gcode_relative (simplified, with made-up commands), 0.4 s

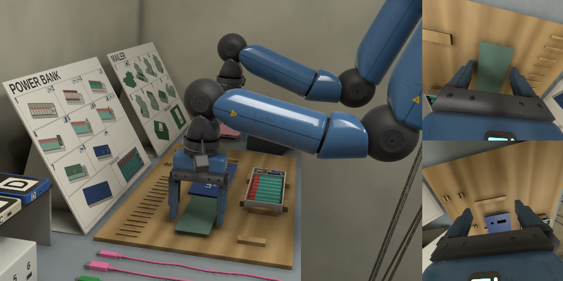R 519 -201 83, 0 0 -100, -100 2 0, 94. L 510 206 31, 0 -1 -100, 100 1 0, 79. Base. Camera 359 1089 435, 14 -95 -28, -98 -17 7

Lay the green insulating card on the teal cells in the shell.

T2 G91 G1 X-0.1 Y0.1 Z-3.5 A0.2 B-0.1 C0.0 S79.2
